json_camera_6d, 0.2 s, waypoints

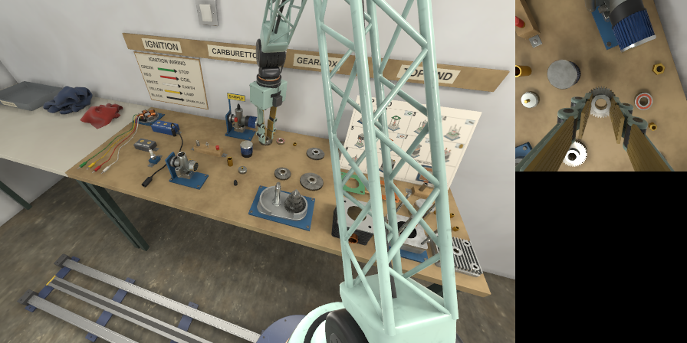R 38 -159 968, -1 69 72, 75 -47 46, 34. Base. Camera 669, 0 -70 -71
{"arm": {"position": [0.038, -0.159, 0.968], "rotation": [-0.660, -0.549, 0.513, 0.751, -0.472, 0.461], "gripper": 0.034}, "base": [0.000, 0.000, 0.000]}

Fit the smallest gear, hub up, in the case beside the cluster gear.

{"arm": {"position": [0.044, -0.136, 0.917], "rotation": [-0.679, -0.524, 0.514, 0.734, -0.482, 0.478], "gripper": 0.024}, "base": [0.000, 0.000, 0.000]}
